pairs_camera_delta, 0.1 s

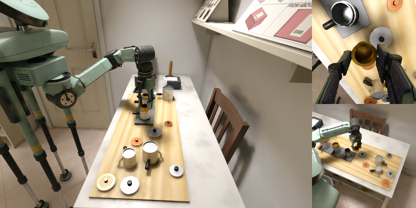R -54 -2 791, -3 86 51, 88 26 -40, 46. Base. Camera 584, 3 -86 -52

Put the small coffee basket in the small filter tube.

position x=-5 y=-20 z=+45 rotation rx=+0.3 ry=-0.1 rz=+0.2 grip=-9 | base forward=+0 left=+0 turn_left=+0.0
